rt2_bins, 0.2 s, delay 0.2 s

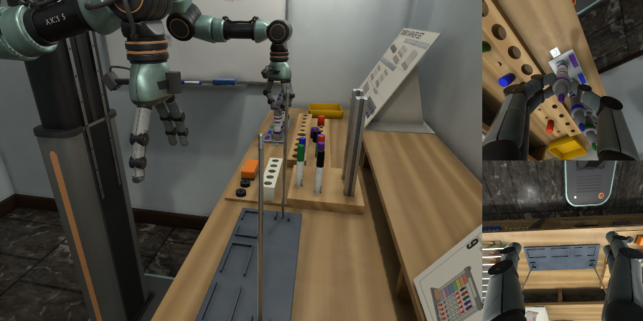R 243 -241 998, 0 0 -100, 0 100 0, 126, tips 0 -75 146, 12 74 147, -12 74 147. L 364 373 925, 0 -1 -100, -85 52 0, 19, tips 0 19 145, 12 -17 146, -12 -18 146. Base. Camera 487 -690 1201, -21 89 -41, 97 22 -2

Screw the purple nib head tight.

0 128 128 128 128 128 128 0 128 128 128 128 128 128 128 128 128 129 128 127 127 127 41 246 128 128 128 128 128 128 128 128 128 128 128 128
